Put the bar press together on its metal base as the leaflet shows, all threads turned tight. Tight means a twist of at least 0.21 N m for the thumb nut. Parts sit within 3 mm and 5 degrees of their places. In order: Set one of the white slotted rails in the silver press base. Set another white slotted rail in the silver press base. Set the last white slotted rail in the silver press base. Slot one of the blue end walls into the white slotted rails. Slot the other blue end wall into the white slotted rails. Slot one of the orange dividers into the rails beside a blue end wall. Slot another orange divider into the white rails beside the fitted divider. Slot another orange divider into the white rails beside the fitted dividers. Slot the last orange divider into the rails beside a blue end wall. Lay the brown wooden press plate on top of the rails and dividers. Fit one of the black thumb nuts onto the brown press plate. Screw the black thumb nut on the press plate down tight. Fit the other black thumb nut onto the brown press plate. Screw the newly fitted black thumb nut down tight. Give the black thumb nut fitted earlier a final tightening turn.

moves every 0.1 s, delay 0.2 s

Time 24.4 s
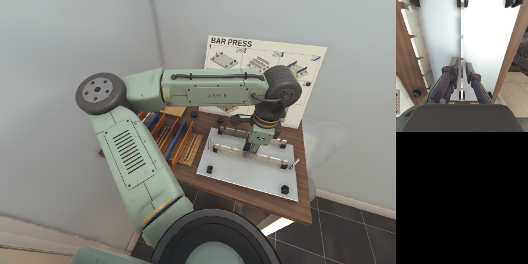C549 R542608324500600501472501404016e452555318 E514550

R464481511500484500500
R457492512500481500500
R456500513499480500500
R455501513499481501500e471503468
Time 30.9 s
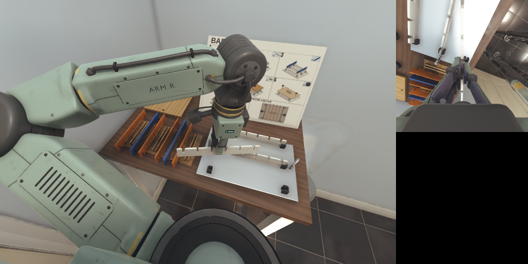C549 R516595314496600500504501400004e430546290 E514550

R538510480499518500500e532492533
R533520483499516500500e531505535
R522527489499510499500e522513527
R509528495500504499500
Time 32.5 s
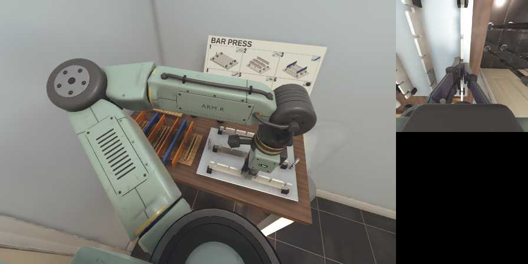C549 R537610304496600501471500404004e449547313 E514550

R499510500499500497500
R499510500499500497500
R499506500
R500502500500500499500
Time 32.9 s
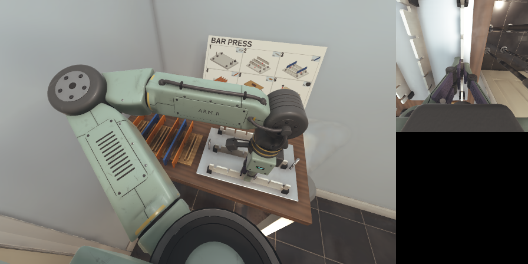C549 R537614304500600500471500404004e447551313 E514550

R500501500
hold
R500501500500500500510
hold
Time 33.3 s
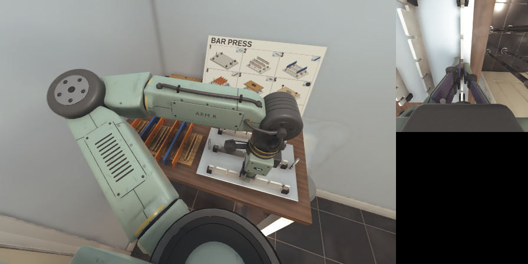C549 R537614304500600500471500404004e446552313 E514550

hold
hold
hold
hold
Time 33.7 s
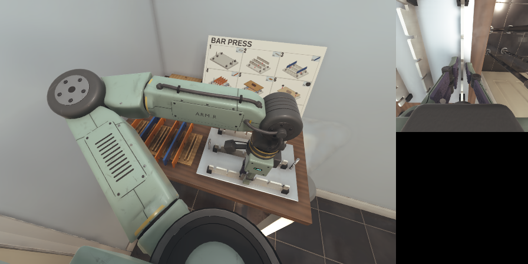C549 R537614304500600500471500404016e446552313 E514550

R500484500
R498468501500499500500e498486492
R492463504500494500500e491484485
R484468508500488500503
R477480511499484500503
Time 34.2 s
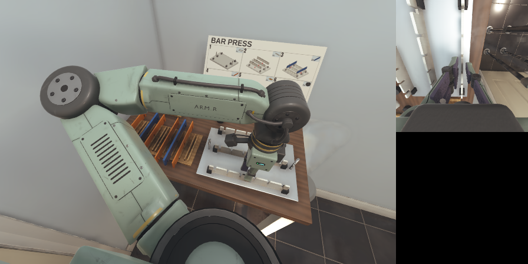C549 R536606304500600501472501404016e446549311 E514550

R474492512499482500503
R474499513500480501500
R474500513500480501500e481499473
R473500513500480501500e481499472
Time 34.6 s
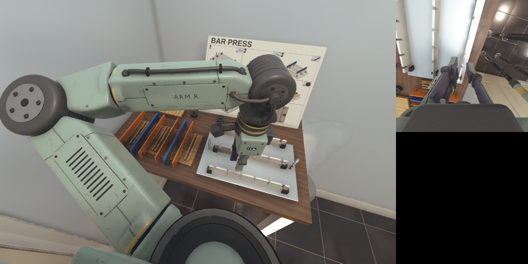C549 R526599309501600500499500400019e436548300 E514550

R474500513500481500500e482501473
R474500513500481500500
R474500512500481500500
R474500513500480501500
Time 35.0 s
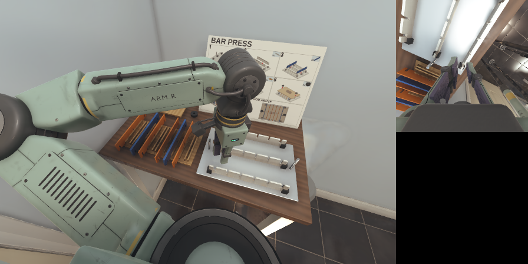C549 R515599314501600500527499404019e428548288 E514550

R474500513500480501500
R474500512500481501500e491497477
R474500512501481500500e493497477
R474500513501481500500e494498479
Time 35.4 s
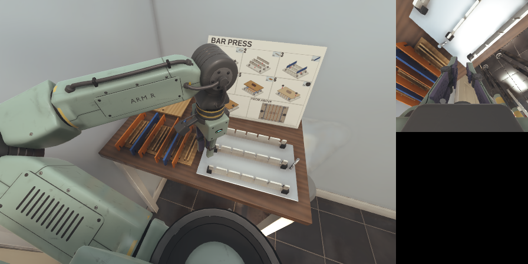C549 R504599320500600499553499415019e424549279 E514550

R474500513500481500500e495498481
R473500513500481501500
R474500513500481501500
R474500513500480501500
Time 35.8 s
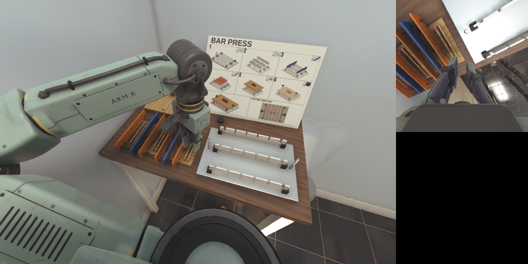C549 R493599325500600500574499432019e421548271 E514550

R474500513500480500500
R474504512501481500500e498498486
R475510512501482500500e498499488
R481519509500487501500
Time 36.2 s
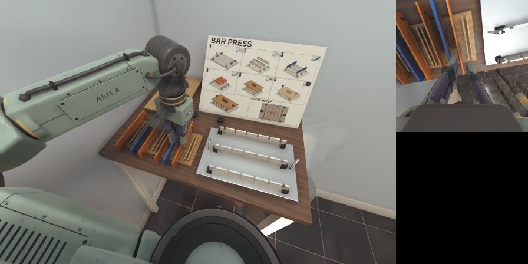C549 R483599330500600499588499452019e420548267 E514550

R489524505500492501500
R496517502
R499507500
hold
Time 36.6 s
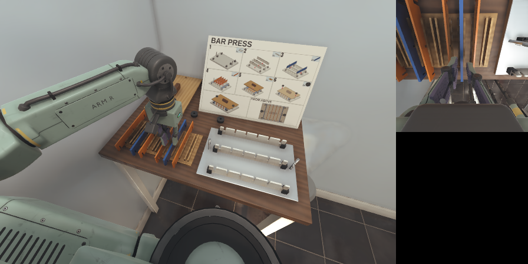C549 R477608333500600500595500468019e419550264 E514550

hold
R501508500
R501516500500499500500
R500521500
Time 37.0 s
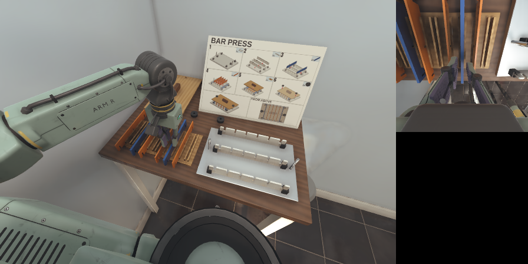C549 R477609333500600500595500468019e419551264 E514550

R500518500e498506500
R500511500e499502499
hold
hold
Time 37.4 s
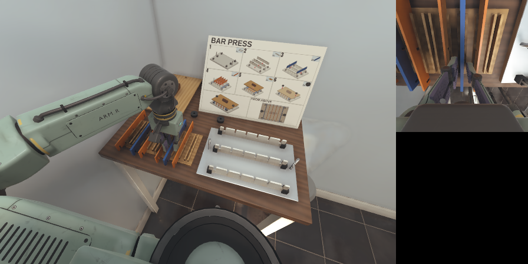C549 R477616333500600500595500469019e418554264 E514550

R500499500500500500481
hold
hold
hold
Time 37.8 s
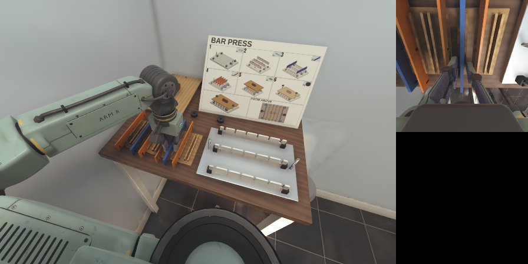C549 R477616333500600500595500469013e418553264 E514550

hold
hold
hold
hold
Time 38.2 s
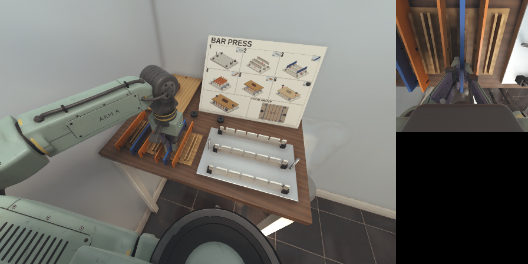C549 R477616333500600500595500469007e418553264 E514550

R500484500
R501466500
R506453498e506479498
R514453496e509475502
R531466493e510479513
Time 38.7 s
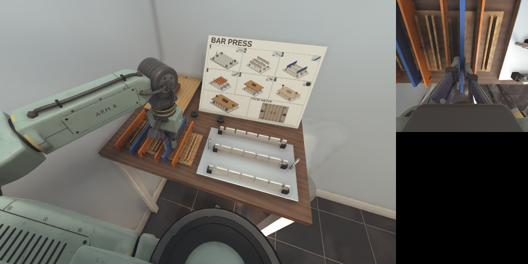C549 R477607333500600500595500469006e419549264 E514550

R546483489499499500500e509495530
R555496487
R555500486500499499500e513501540
R556503486500499499500e516502543
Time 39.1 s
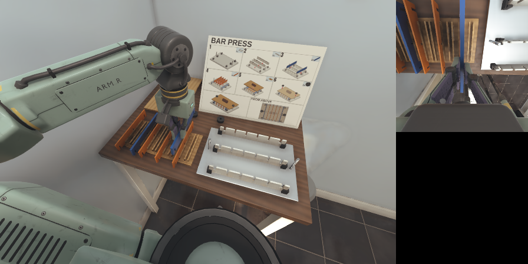C549 R491595329499600500595501469006e424544273 E514550

R552508487500499499500
R537517491500499499500e514504531
R520523495e504520524
R507518498e499523515
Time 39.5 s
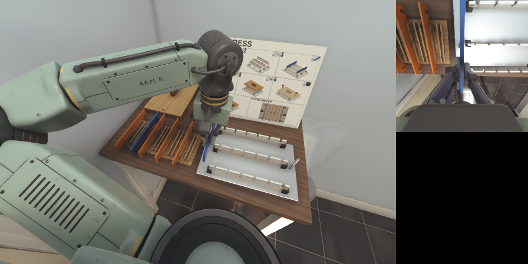C549 R511596324499600500596501471006e430543286 E514550

hold
hold
R500500500
R500501500
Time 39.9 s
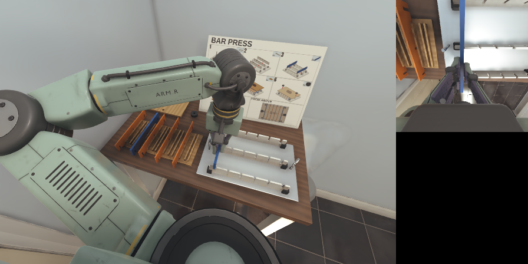C549 R516603323500600500596500471006e431549293 E514550

R500504500
R500506500
R500510500
R500513500
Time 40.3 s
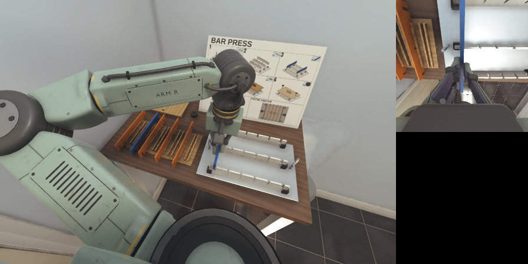C549 R516604323500600500596500471006e431550294 E514550

R500515500
R500514500
R500514500
R500514500
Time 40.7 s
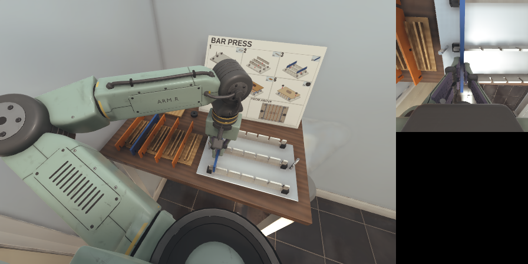C549 R516610323500600500596500471006e430552294 E514550

R500509500
hold
hold
R500501500500500500511
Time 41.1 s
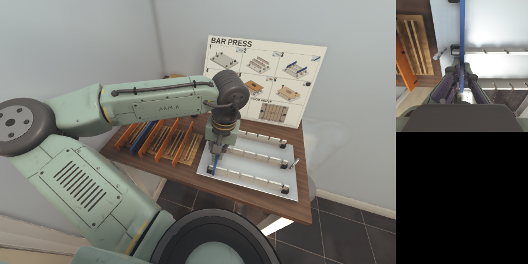C549 R516614323500600500596500471006e430554295 E514550

hold
hold
hold
hold
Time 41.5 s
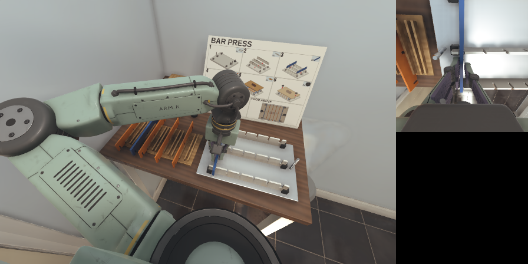C549 R516614323500600500596500471017e430554295 E514550

hold
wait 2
R500483500e502489497
R498466501e501483493
R484461504e494488483
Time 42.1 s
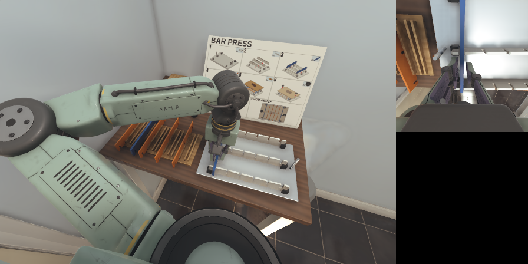C549 R516614323500600500596500471018e430554295 E514550

R468469509e486499474
R454483514e480510467
R447494515500501500500e479517465
R443500516e481516464
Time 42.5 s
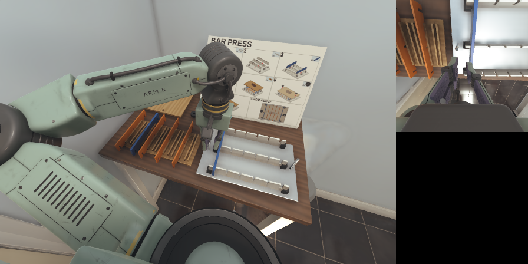C549 R505599326500600500596500471018e425551285 E514550

R442500516e486501461
R441500517500501501500e490498464
R440500517500501501500e492503471
R441501517e494502475
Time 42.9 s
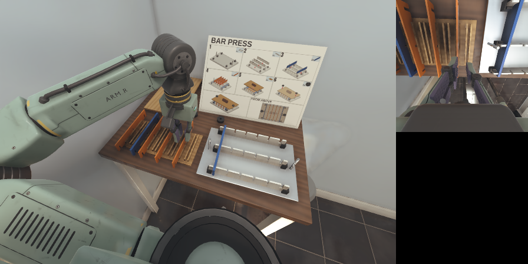C549 R485599332501600500595499470018e420555273 E514550

R442501517e497493477
R443503516500501501500e498496482
R447508515e497505489
R462519511e496513494
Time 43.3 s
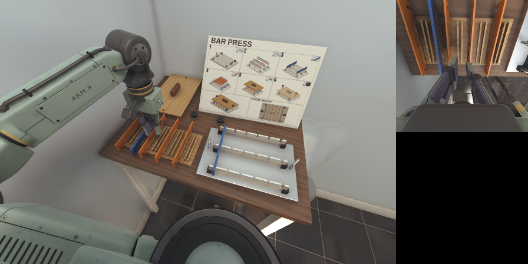C549 R458600340501600499595499469018e417554261 E514550

R479527506e496515497
R493521502
hold
hold
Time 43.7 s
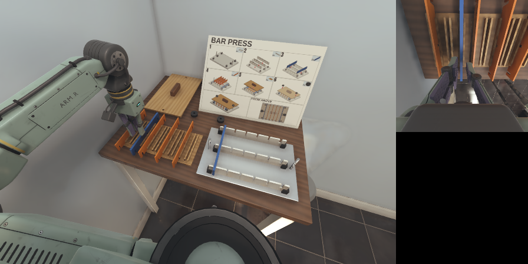C549 R447608343500600499595499469018e416559259 E514550

hold
R500509500501500500500
R501517500
R501520500
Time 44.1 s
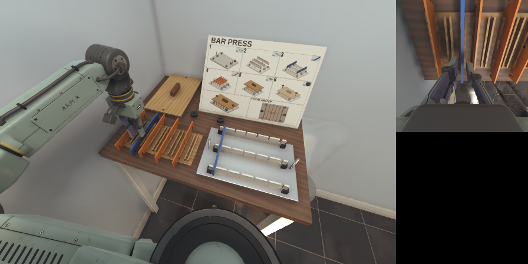C549 R447609343500600500595500468018e416560259 E514550

R500517500
R500511500
hold
hold
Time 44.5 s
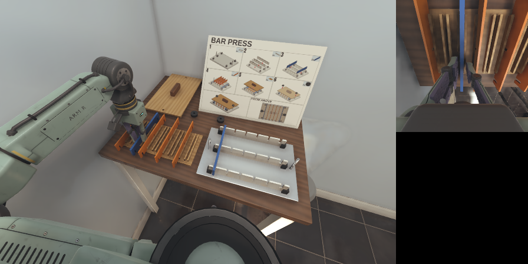C549 R447616343500600500595500468018e415564259 E514550

R500499500500500500482
hold
R500500500
hold
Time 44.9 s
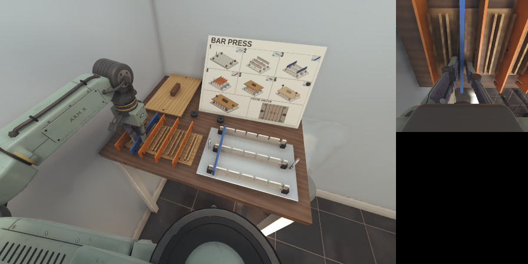C549 R447616343500600500595500468015e415564259 E514550

hold
hold
hold
hold
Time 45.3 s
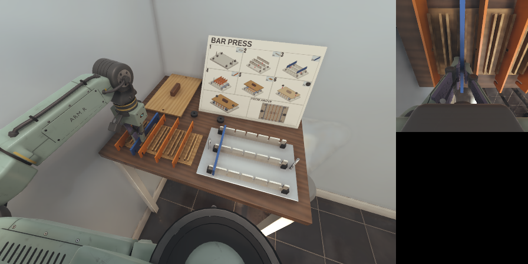C549 R447616343500600500595500468006e415564259 E514550

R500484500e502489501
R501467500e503481500
R505453498e505476502
R513453496e506475503
R529465492e506479505
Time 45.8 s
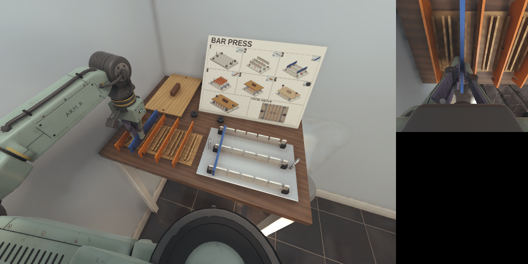C549 R448607343500600501595500468006e416558259 E514550

R544482488e505485507
R553495485e505488509
R555499484e506488512
R554500484499499499500e507489516
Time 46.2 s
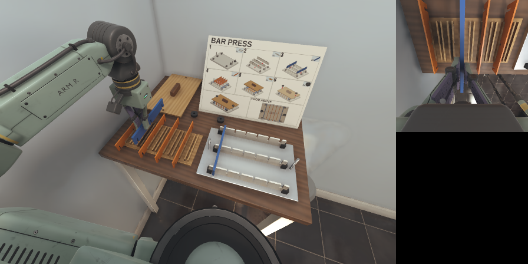C549 R461595339499600501595501468006e418551261 E514550

R556500484e508488520
R555500484e510486522
R556501484e513484525
R555501484e514493533
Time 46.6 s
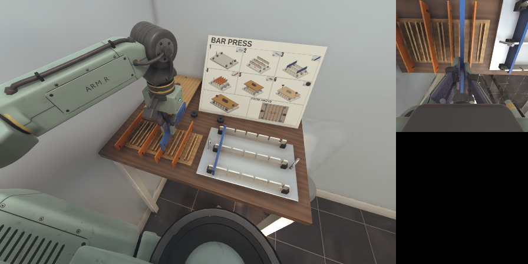C549 R483595332499600500595501469006e422545269 E514550

R556500484e515500540
R555500484500499499500e518505546
R556500484e523504549
R556500484e529504551
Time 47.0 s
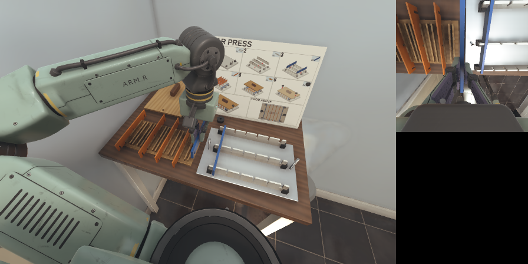C549 R506595325499600500595501469006e429543284 E514550

R555501484e534501549
R554501484e539504549
R555500484e545501547
R554500485e549503544
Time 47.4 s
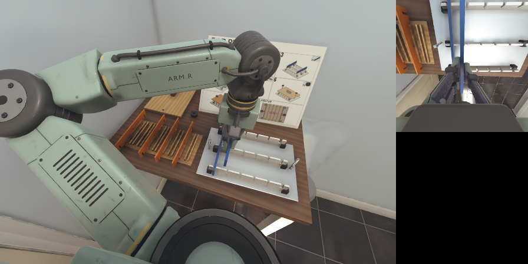C549 R529595319499600500595501470006e443543305 E514550

R555500485500499499500e554503541
R554503485e555501534
R551508485e554508531
R536517489e539514523
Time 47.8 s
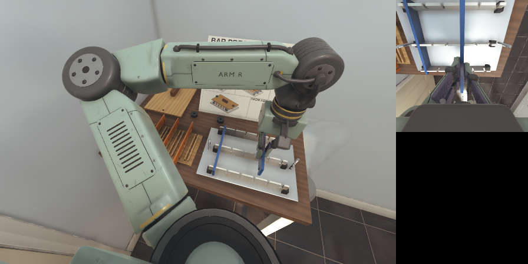C549 R551595312499600500596501471006e465543322 E514550

R519524495
R506518499
hold
R500500500
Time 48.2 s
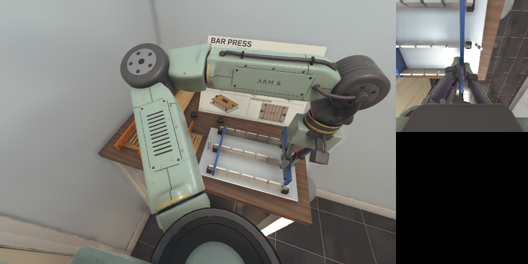C549 R564603308499600500596500471006e476548329 E514550

hold
R500500500
R500503500
R500507500
R500511500
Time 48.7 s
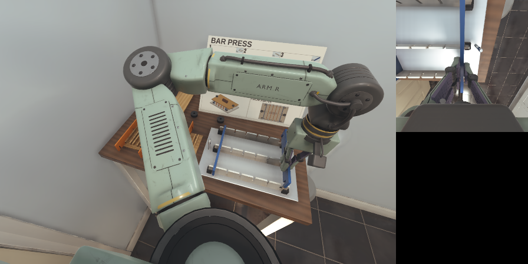C549 R564603308500600500596500471006e476548329 E514550

R500513500
R500514499
R500515499
R500515500
